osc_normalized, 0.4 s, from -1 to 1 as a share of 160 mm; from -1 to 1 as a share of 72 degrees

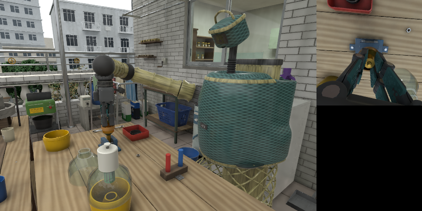R 699 0 131, 0 1 -100, 0 100 1, 17. Camera 776 768 390, -36 -90 -25, -93 37 0

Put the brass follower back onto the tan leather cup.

[0.000, 0.000, 0.000, 0.000, 0.000, 0.000, 0.35]
